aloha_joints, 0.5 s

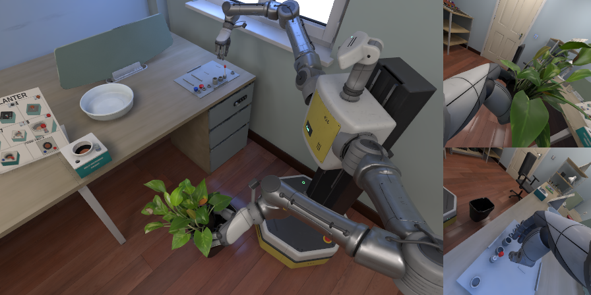R joints 22 113 -42 68 156 -77 -85, 397 -734 914, 0 0 -100, 66 75 1, 29, tips 15 28 134, 25 73 135, 7 74 135, -11 43 71. L joints 100 94 -98 133 -152 61 -10, 619 335 981, 78 -45 -43, -50 -87 0, 71, tips 12 -8 134, 25 -100 137, 8 -92 135, -11 -47 60. Torso joints 556. Base. Camera 611 658 1681, -10 -65 -75, -99 14 1
[1.751, 1.643, -1.715, 2.315, -2.647, 1.071, -0.181, 0.69, 0.012, -0.008, 0.134, 0.025, -0.100, 0.137, 0.008, -0.092, 0.135, -0.011, -0.047, 0.060, 0.387, 1.979, -0.729, 1.191, 2.723, -1.343, -1.490, 0.28, 0.015, 0.028, 0.134, 0.025, 0.073, 0.135, 0.007, 0.074, 0.135, -0.011, 0.043, 0.071, 0.556, 0.000, 0.000, 0.000]

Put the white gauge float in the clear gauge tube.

[1.752, 1.644, -1.715, 2.316, -2.647, 1.071, -0.181, 0.54, 0.006, -0.024, 0.133, 0.025, -0.100, 0.137, 0.008, -0.078, 0.133, -0.011, -0.047, 0.060, 0.388, 1.979, -0.728, 1.191, 2.721, -1.344, -1.488, 0.28, 0.015, 0.029, 0.134, 0.025, 0.073, 0.135, 0.007, 0.073, 0.135, -0.011, 0.044, 0.071, 0.556, 0.001, 0.001, -0.005]
